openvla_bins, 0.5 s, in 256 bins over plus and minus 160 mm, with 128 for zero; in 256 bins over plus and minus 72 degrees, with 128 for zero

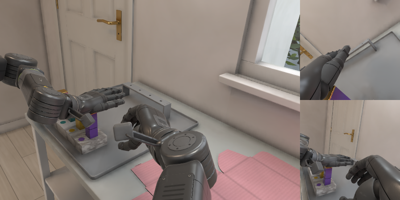R -55 75 550, -58 40 71, 13 -82 56, 36, tips 15 21 124, 21 72 125, 4 72 125, -12 73 122, -28 75 109. L -139 62 766, 18 62 77, -51 73 -46, 28, tips 56 -104 74, 26 -142 100, 4 -154 102, -17 -145 97, -40 -123 85. Base. Camera 472, 5 -90 -44

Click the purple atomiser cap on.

128 128 128 128 128 128 97 128 128 128 128 128 128 128 128 128 128 128 128 128 128 128 127 138 133 128 128 128 75 128 128 128 128 128 128 128 128 128 128 128 128 128 128 128 128 128 128
